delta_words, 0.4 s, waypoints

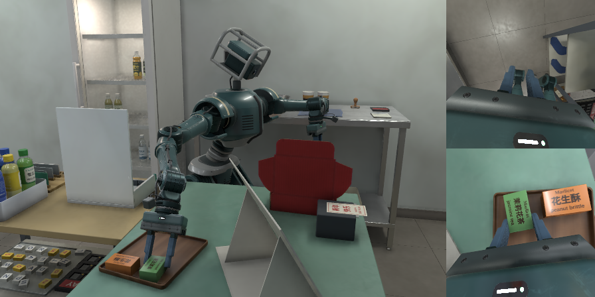R -173 533 867, -15 82 -56, -97 -1 24, 45. L 439 471 1710, 12 99 -9, -59 0 -80, 25. Base. Camera 559, 0 26 96, 100 1 0

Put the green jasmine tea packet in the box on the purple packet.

R right 13 up 64 away 17 tipaway 0 close 3 L right 0 B500500500
